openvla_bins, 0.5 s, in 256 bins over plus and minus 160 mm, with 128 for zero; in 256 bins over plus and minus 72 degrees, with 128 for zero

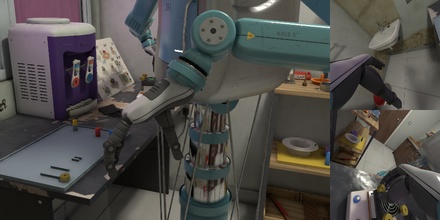R -30 -175 1588, -1 95 31, 67 24 -71, 17, tips 14 30 124, 24 63 125, 6 61 125. L -31 81 533, -2 95 31, 90 -12 41, 96, tips 15 12 123, 21 -106 124, 4 -106 125. Base. Camera 1163, 2 -95 -31

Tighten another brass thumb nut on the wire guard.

129 128 129 128 121 126 56 124 116 131 129 134 130 128 133 130 128 128 128 128 128 128 255 128 128 128 128 128 128 128 128 128 128 128 128
